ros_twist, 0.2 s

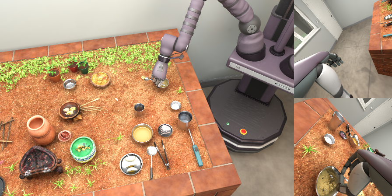R 556 -478 788, 5 -22 -97, 91 40 -4, 0, tips 17 32 122, 17 48 123, 7 38 66, -9 36 58, -23 35 53. L 589 329 1007, 0 0 -100, -100 0 0, 114, tips 15 24 137, 21 -109 141, 4 -109 141, -13 -110 136, -28 -111 118. Camera 1350 -17 1905, -49 -33 -81, -55 83 0

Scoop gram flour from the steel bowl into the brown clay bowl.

right_twist: {linear: {x: 0.125, y: -0.149, z: 0.000}, angular: {x: 0.02, y: -0.02, z: -0.45}}
right_gripper: {position: 0.000}
right_thumb: {thumb_x: 0.000, thumb_y: 0.000, thumb_z: 0.000}
right_index: {index_x: 0.000, index_y: 0.000, index_z: 0.000}
right_middle: {middle_x: 0.000, middle_y: 0.000, middle_z: 0.000}
right_ring: {ring_x: 0.000, ring_y: 0.000, ring_z: 0.000}
right_little: {little_x: 0.000, little_y: 0.000, little_z: 0.000}
left_twist: {linear: {x: 0.000, y: 0.000, z: 0.000}, angular: {x: 0.00, y: 0.00, z: 0.00}}
left_gripper: {position: 0.114}
left_thumb: {thumb_x: 0.000, thumb_y: 0.000, thumb_z: 0.000}
left_index: {index_x: 0.000, index_y: 0.000, index_z: 0.000}
left_middle: {middle_x: 0.000, middle_y: 0.000, middle_z: 0.000}
left_ring: {ring_x: 0.000, ring_y: 0.000, ring_z: 0.000}
left_little: {little_x: 0.000, little_y: 0.000, little_z: 0.000}
